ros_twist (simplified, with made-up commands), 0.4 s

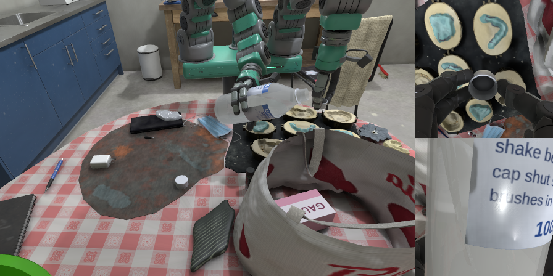R 774 -95 172, 93 -24 -28, 16 -41 90, 46, tips 0 -35 144, 12 31 145, -12 25 144. L 734 107 181, 0 0 -100, 76 -65 0, 25, tips 0 22 145, 12 -20 147, -12 -20 147. Camera 1321 -197 515, -81 1 -59, 5 100 -5

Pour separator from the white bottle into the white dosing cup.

right_twist: {linear: {x: -0.007, y: -0.003, z: 0.000}, angular: {x: 0.00, y: 0.00, z: 0.02}}
right_gripper: {position: 0.031}
right_thumb: {thumb_x: 0.000, thumb_y: 0.000, thumb_z: 0.000}
right_index: {index_x: 0.000, index_y: 0.000, index_z: 0.000}
right_middle: {middle_x: 0.000, middle_y: 0.000, middle_z: 0.000}
left_twist: {linear: {x: 0.000, y: 0.000, z: 0.000}, angular: {x: 0.00, y: 0.00, z: 0.00}}
left_gripper: {position: 0.010}
left_thumb: {thumb_x: 0.000, thumb_y: 0.000, thumb_z: 0.000}
left_index: {index_x: 0.000, index_y: 0.000, index_z: 0.000}
left_middle: {middle_x: 0.000, middle_y: 0.000, middle_z: 0.000}
